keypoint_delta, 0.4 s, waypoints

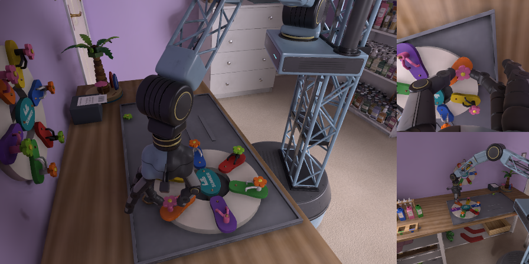R -67 504 432, -2 100 0, -100 -2 2, 30, tips 0 -28 175, 30 96 176, 0 25 178, -30 95 176. Camera 579, 0 57 82, 100 -1 0

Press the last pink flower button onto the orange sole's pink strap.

R500501500505501499496501499t500499500i500500500m500501501r500500500
